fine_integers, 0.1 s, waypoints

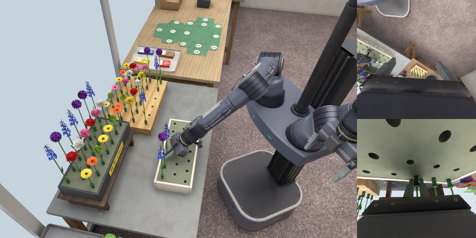R 643 -78 824, 66 -11 -75, 16 99 0, 13. L 301 371 1234, 19 0 -98, 0 100 0, 110. Base. Camera 865 609 1914, -25 -61 -75, -93 37 1
64293,-7768,82352,1903,24097,-751,1342,30068,37069,123426,-15,29531,-9,11000,0,0,0

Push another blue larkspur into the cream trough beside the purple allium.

64328,-7787,82183,1890,23997,-769,2643,30053,37084,123424,-34,29612,-87,11000,9,-1,4
